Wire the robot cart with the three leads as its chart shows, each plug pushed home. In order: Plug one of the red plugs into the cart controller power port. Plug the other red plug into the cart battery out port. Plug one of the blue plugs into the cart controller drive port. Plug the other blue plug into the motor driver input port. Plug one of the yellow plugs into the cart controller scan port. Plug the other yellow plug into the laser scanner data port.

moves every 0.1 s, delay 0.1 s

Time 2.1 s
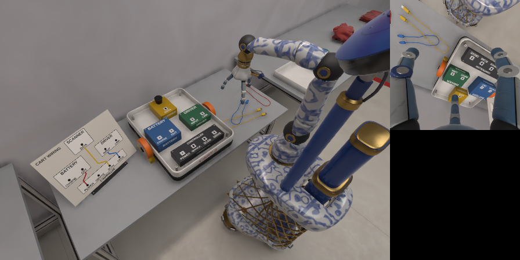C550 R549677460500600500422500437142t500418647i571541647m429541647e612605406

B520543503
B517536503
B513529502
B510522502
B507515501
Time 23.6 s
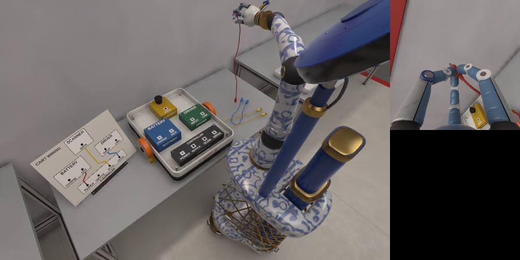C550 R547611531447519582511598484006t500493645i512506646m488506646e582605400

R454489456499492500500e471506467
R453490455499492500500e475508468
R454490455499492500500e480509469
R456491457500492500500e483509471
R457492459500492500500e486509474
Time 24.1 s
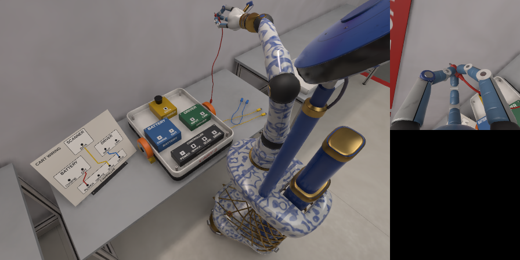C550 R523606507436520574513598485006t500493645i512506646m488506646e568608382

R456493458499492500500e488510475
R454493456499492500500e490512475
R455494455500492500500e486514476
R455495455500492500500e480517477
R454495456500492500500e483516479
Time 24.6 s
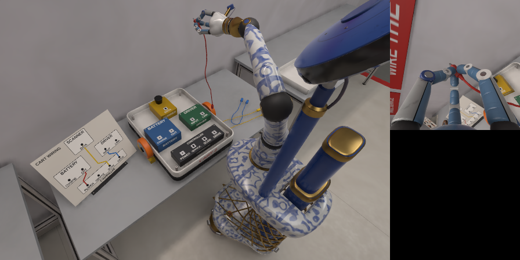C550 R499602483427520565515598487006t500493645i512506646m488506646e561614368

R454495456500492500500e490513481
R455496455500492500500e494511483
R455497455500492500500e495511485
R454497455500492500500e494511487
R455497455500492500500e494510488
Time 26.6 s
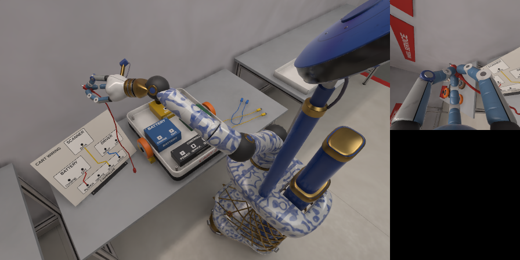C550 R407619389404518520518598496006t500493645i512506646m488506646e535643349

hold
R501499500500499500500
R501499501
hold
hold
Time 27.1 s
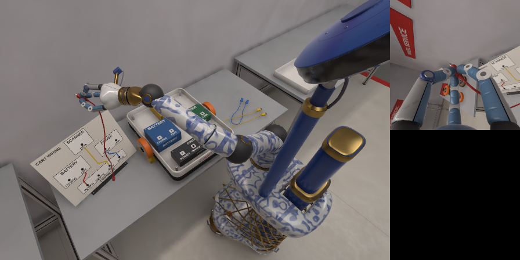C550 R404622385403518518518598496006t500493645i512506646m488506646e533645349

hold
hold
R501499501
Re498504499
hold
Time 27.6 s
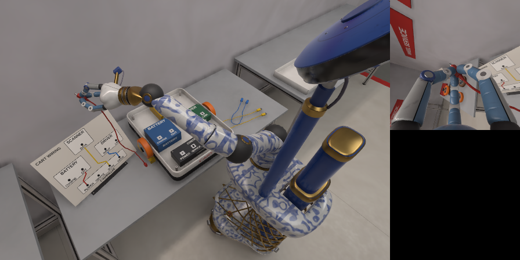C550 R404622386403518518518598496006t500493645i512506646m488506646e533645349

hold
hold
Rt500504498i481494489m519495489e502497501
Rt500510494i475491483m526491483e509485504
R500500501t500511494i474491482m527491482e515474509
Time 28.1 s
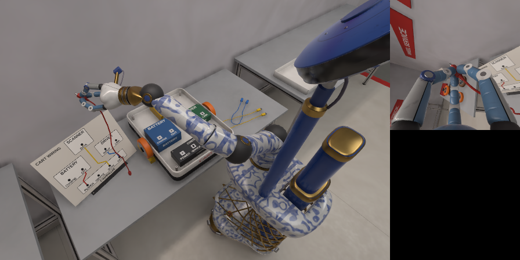C550 R404622386403518518518598497005t500494645i512506646m488506646e533646349

Ri473491482e516471513
Rt500508496m527491482e515474515
Ri474491483e512477516
Rm527491483e510480516
Re508483516
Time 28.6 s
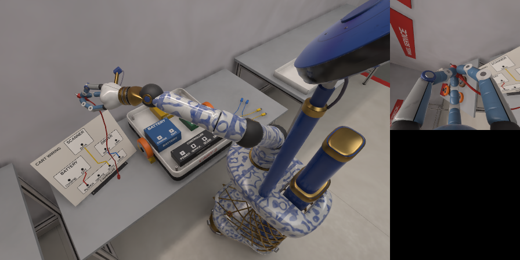C550 R404622386403518518517598496004t500495644i511506646m488506646e540632356

Re506485516
R494508493t500507496m527492483e499495510
R483520482500498500500e489507502
R477528476500496500500e483515498
R478528477500496500500e483516497
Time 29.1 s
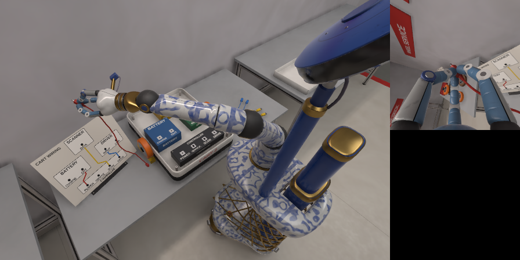C550 R399627380403518516517598497004t500495644i511506646m488506646e541629362

R482525481500496500500m527492482e485515498
R485523484501497500500e487513499
R490521489502498500500t500506497e492509499
R496521493503498499500
R505522498508498497500i473492482
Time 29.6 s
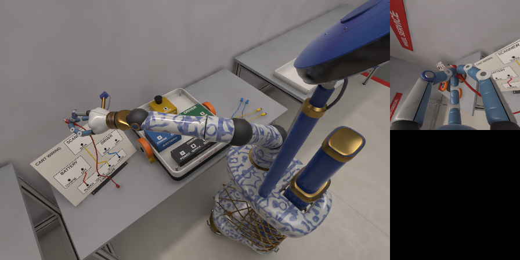C550 R391640372402518511518598500004t500495644i511506646m489506646e533636360

R514526503513498494500
R523530507519498490500
R529532511523498488500
R535534514527497486500t500505497
R541537516531496483500
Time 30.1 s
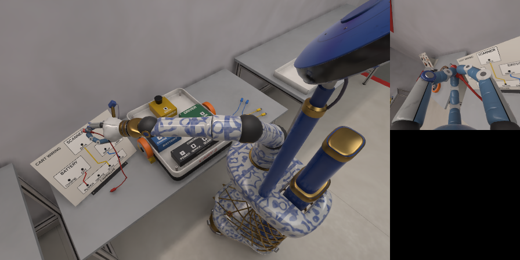C550 R401656375405527514531590531004t500495644i511506646m488506646e540631359

R545538518534495480500
R545537518534494479500m528492482
R544536518533492478500t500505498
R530524513522494484500
R513509507509498493500
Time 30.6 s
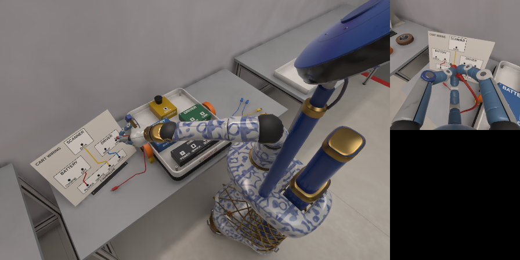C550 R424676383415546525546543578004t500495645i511506646m488506646e553625354

hold
hold
Rt500504498
hold
hold
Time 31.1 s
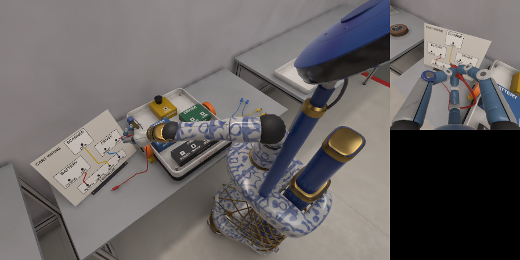C550 R426677385416548526547538579004t500495645i511506646m488506646e555625353

hold
Rm528493481
hold
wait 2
Ri472492481e500498502
R501500500
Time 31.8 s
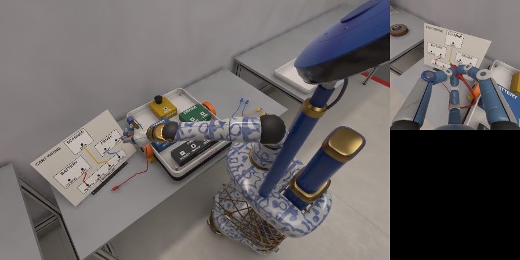C550 R426677384416548526547538579004t500495645i511506646m489506646e555625353

R503502501500501498500
R506504502501502496500
R510508504501503492500m529493481e501499501
R515512506501504488500e500497504
R521517510501506483500e499499503
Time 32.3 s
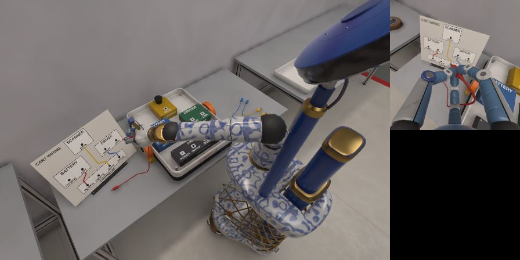C550 R429680386421554530553533578004t500495645i511506646m489506646e555624353

R525521511502508480500e496501501
R528524511502509477500
R529526512502509476500
R528525512501508476500
R528525512501508476500
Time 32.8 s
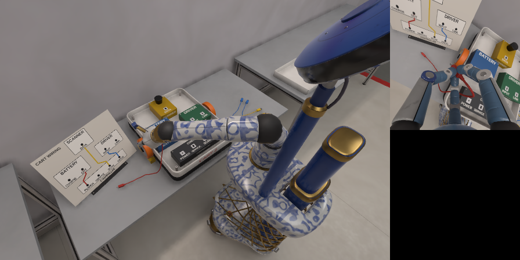C550 R444693392452577541571507570004t500495645i511506646m489506646e553625354

R529526512500508476500
R529527512500508476500
R528526512500508476500e475514507
R527525512499507476500i472493481
R527526513499508476500
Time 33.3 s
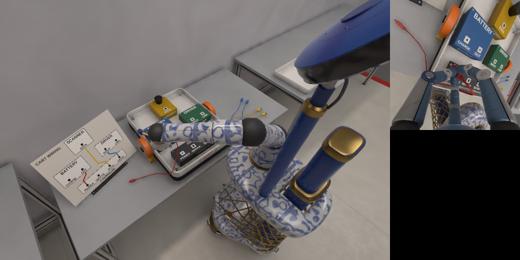C550 R460707399494589546576474560004t500495645i511506646m489506646e542631355

R529527513499508475500
R528528513498508476500e471529503
R526526512497507478500e473529503
R522521510498506482500
R517516507499505486500
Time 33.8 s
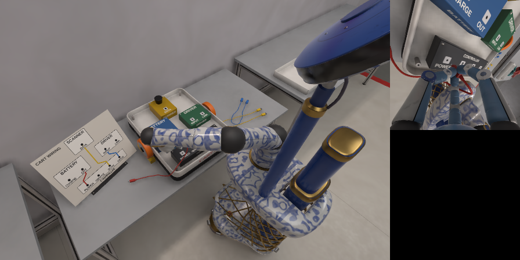C550 R475721405536583542566446552004t500495645i511506646m489506646e528643358

R511510504499503491500
R506506503499502495500e494510500
R503502502499501497500e496509497
R501501501e498507496
hold
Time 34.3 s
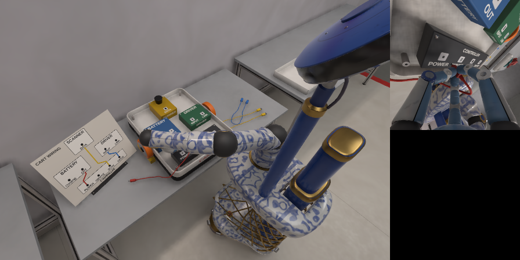C550 R480725407548579539561438550004t500495645i511506646m489506646e523650358

hold
hold
R499503499501499499500
R498508498
R497512497501499499500
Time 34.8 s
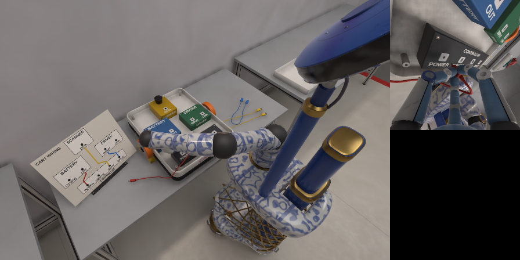C550 R480726407548578540560437550004t500495645i511506646m489506646e523652358

R498514498500498499500
R499511499
R500507500
R501504500500500500500
R502504500
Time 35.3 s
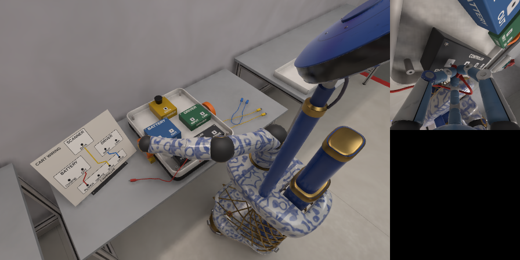C550 R479731406548577541558437551004t500495645i511506646m489506646e521656357

R502503500
R501503500
R500503500
R499503500
hold
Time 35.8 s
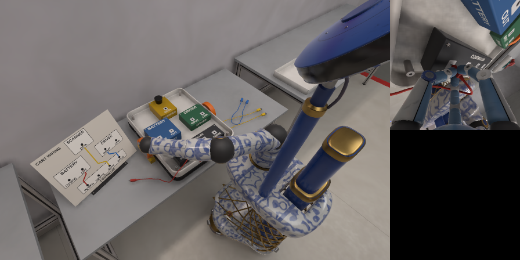C550 R479733406549577541558436551004t500495645i511506646m489506646e521657356

hold
hold
R501503500
R501504500
R500504501
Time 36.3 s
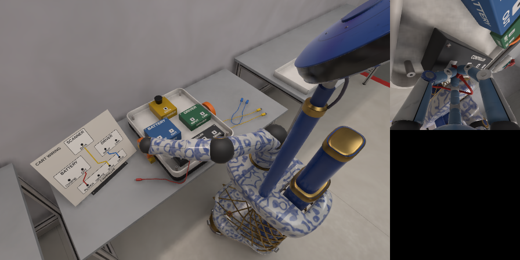C550 R479733406549577541558436550004t500496644i511506646m489506646e521657356

R500503501t500502499i478493487m522494487
R500501501t500501500i492498497m508498497
R501500500t500499500i501500500m499500500
R501499501t500498500
Rt500499500i499499500m501499500
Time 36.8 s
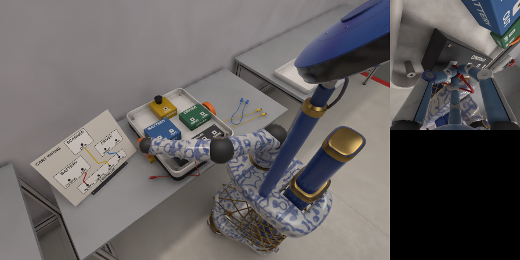C550 R479733406549577541558436551007t500495644i513507646m487507647e521657356

Rt500499500i499500499m501500499
Rt500496500i502502499m498502499
Rt500487501i506504499m495504499
Rt500488502i507505500m494505500
Ri504502501m496503501
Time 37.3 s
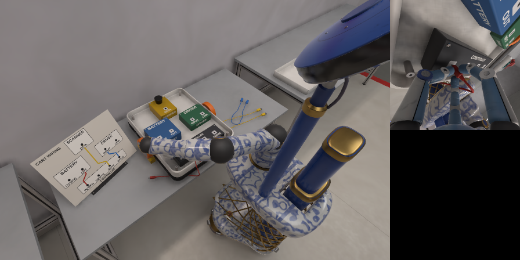C550 R479733406549577541558436551017t500487645i516509645m484509646e521657356

Ri500500501m500500501
Ri497498501m502498501
hold
Rt500499500
hold
hold
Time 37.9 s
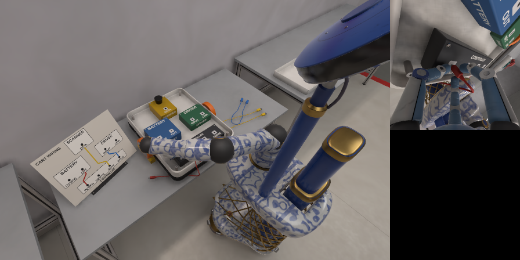C550 R479733406549577541558436551022t500481646i516509647m483509647e521657356

hold
R500500499
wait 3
R501498501498500502500
R502495502496500505500
R503491502494500508500e511475505
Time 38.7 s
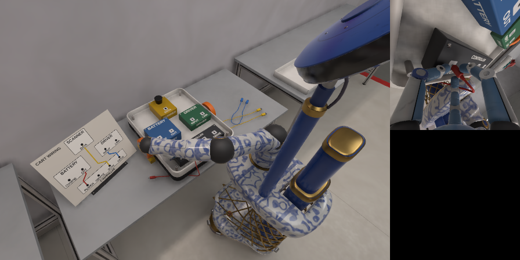C550 R479733406548578540559438551022t500481646i516509647m483509647e521656356

R504489502492500510500t500502501i497498500m503498500
R503490502492500509500t500504501i495497500m505497500
R502493502494500507500t500505500m506497500
Rt500506499i495497499m506497499
Rt500506499i496498499m505498499
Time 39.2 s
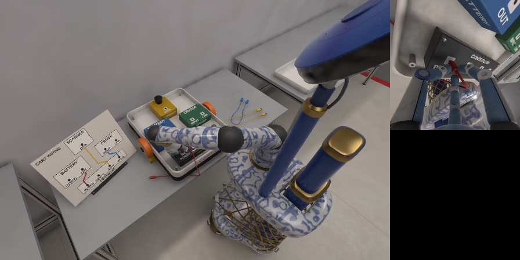C550 R480729407535589530567454558014t500484647i512507647m487507647e528644359

Rt500505498i493496497m507496497
Rt500510494i486492491m514492491
Rt500517490i477487484m522487484
Rt500517491i476487483m524487483
R501501500t500513493
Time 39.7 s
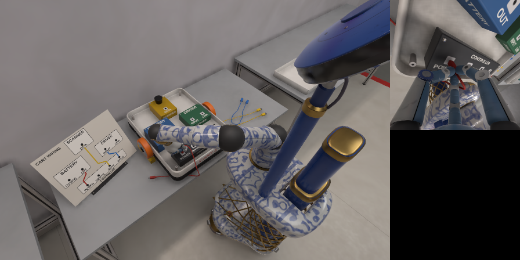C550 R480729407535589530567454558001t500493643i509504646m491504646e528643359

R501502500m523489484
R500504500t500513492
R500506500t500509495i481491488m519492488
R501507500t500505497i486494492m514495492
R501509500t500501500i492497496m508497496
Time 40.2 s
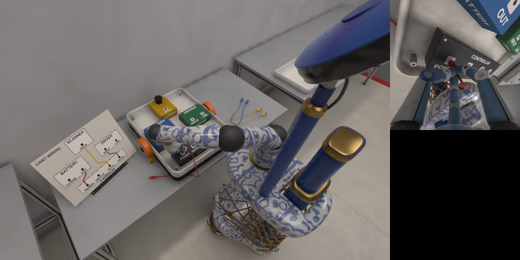C550 R480729406535589530567454558000t500494644i509503646m492503646e528643359

R501509501t500499500i493498497m506499497
R501509500
hold
R501508500
Rt500499501m507496497
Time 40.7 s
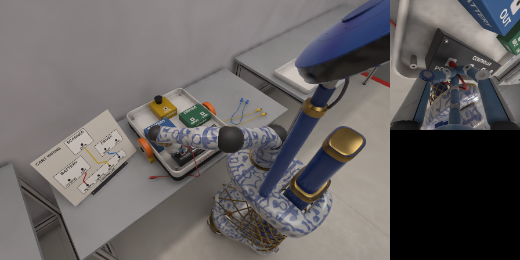C550 R480730406535589530567454558002t500494643i510506646m491505646e527644358

hold
R502507501
R502503501
R501499501
R501497500
R501496500t500501500i491496496m508497496
R501496500t500502499i490496495m510497495
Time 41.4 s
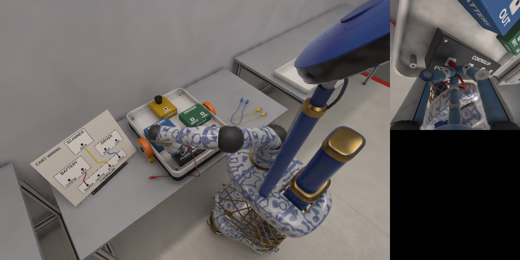C550 R480730407535589530567454558002t500493644i510504646m491503646e528644359

Rm509497495
R500499500t500498500i494499496m505500497
Rt500491502i502504499m496505500
Rt500486502i508508500m491508501
Rt500488502i509508501m490509501
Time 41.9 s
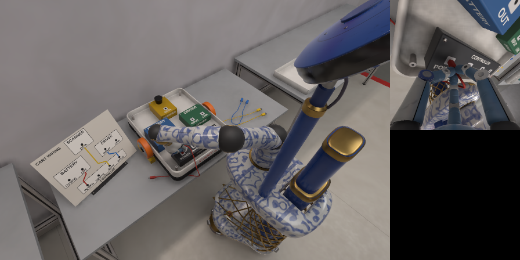C550 R480729407535589530567454558003t500491644i510503646m491502645e528643359

R500499500i508506501
R500499500i504502501m497503501
Ri501501500
hold
Rm500499500
hold
Rt500497500i503501500m497501500
R500498500t500494500i505503500m495503500
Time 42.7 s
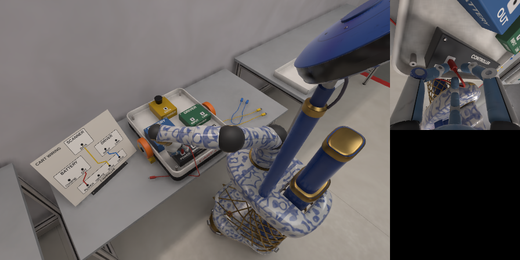C550 R480729407535589530567454558026t500479646i518511646m481510647e528643359

R499494499
R499488499
R498481498
R497471498e506488506
R496463497e507485508
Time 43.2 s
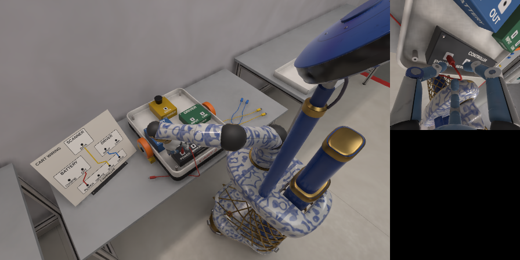C550 R480722406535589530567454558038t500473647i523514646m477513647e529642359

R494463496499501502500
R491469494499502503500t500503500i498499500m503498500
R485484492499504506500t500503499i497498499m504498498
R478500489498505510500t500509497i489493496m512493495
R470515486496507515500t500501500i499499500m502499500
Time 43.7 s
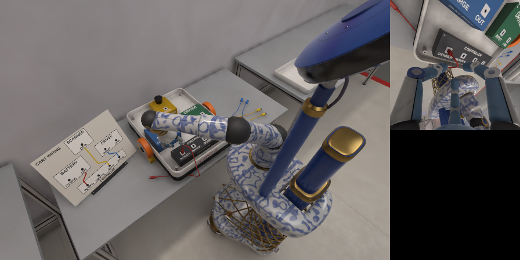C550 R474708402529592527573461556032t500476646i521512646m479512646e532636362

R464525483495509519500t500506498i492495497m508495497
R461530481494510520500t500497502i504502502m495503503e495507499
R461531480493510520500e495506500
R461532480491511521500
R461532480491511521500
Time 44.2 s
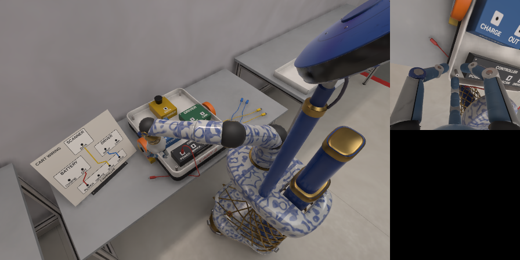C550 R454722392502599514589492545028t500477646i519511646m481511646e529640361

R465530483491509518500
R471529486492507515500e493515494
R479530490494506512500
R487531493496504509500
R495533499497502505500e494517494
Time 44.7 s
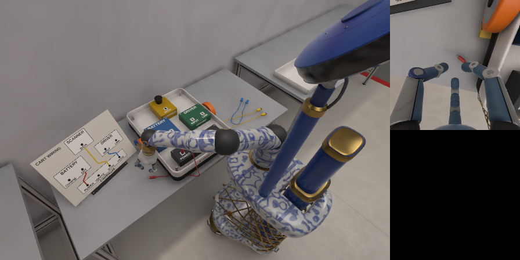C550 R438738384477597502593521530031t500476647i520511646m480512647e524648359

R501534502e494519493
R504530502
R504525503500500501500
R502517502
R502511501
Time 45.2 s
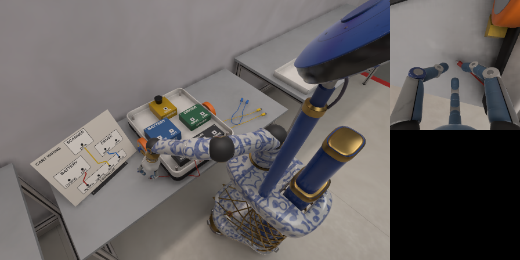C550 R438753385474597501593524529031t500476647i520511646m480512647e521656357

R502505501
R501502501
hold
hold
hold
R502505501499501500500
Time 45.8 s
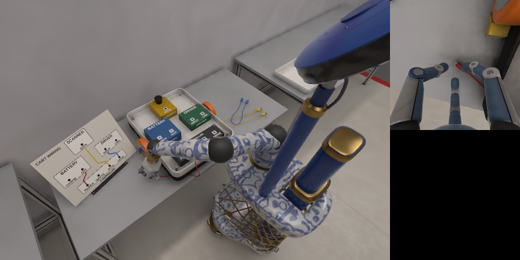C550 R439755385474597501593524529031t500476647i520511646m480512647e521657357

R504511501498501501500
R505517502497501501500
R505519502497501501500e496510499
R503517501e496512497
R502513500e497508499
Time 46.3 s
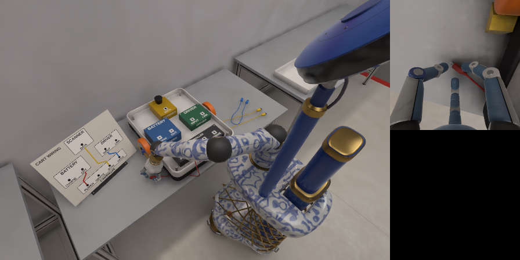C550 R440762386473596498593526526031t500476647i520511646m480512647e519659357

R501508500e497505501
R500505501e498505500
hold
R500503500500500500500
R500503500
